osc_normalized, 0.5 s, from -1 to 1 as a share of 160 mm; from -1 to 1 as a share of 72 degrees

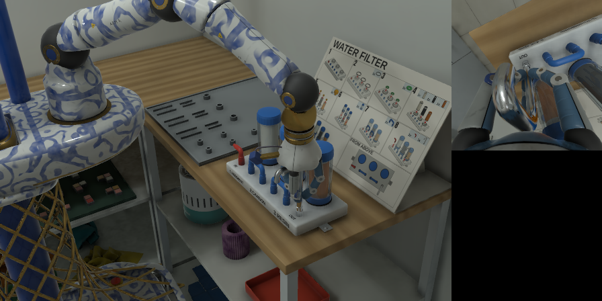R 397 -488 88, 6 6 -100, 75 66 8, 6, tips 0 -9 145, 10 6 146, -11 6 146. Base. Camera -135 -1278 782, 36 77 -52, 89 -45 -6

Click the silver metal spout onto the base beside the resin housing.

[-0.004, -0.001, 0.051, 0.000, 0.000, 0.000, 1.00, 0.000, -0.025, 0.014, 0.053, 0.027, 0.035, -0.053, 0.028, 0.035, 0.000, 0.000, 0.000]
